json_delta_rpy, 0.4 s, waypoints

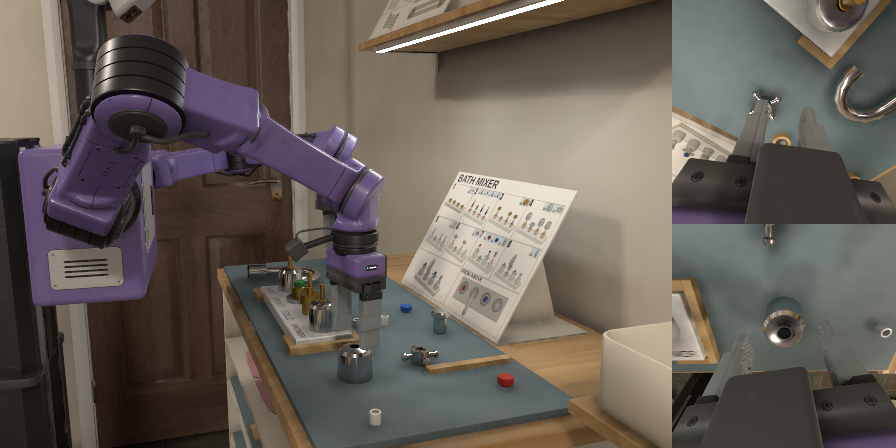R 438 -320 84, 0 0 -100, 25 -97 0, 72. L 513 116 124, 0 0 -100, -49 87 0, 35. Base. Camera 226 -1140 395, 22 96 -17, 98 -22 -1

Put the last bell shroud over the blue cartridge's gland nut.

{"right": {"position": {"x": -0.8, "y": -0.2, "z": -41.6}, "rotation": {"roll": -0.2, "pitch": -0.1, "yaw": 0.0}}, "left": {"position": {"x": -0.2, "y": 0.2, "z": 0.0}}, "base": {"forward": 0.1, "left": 0.0, "turn_left": 0.0}}
